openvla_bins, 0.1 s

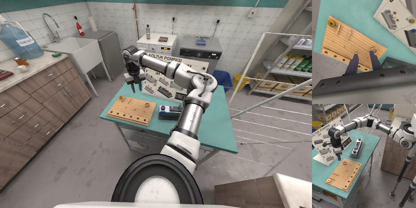R -122 -92 674, 0 67 74, 89 -34 30, 34. Camera 1461, 0 -66 -75

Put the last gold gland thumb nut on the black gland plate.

111 128 137 129 108 107 78
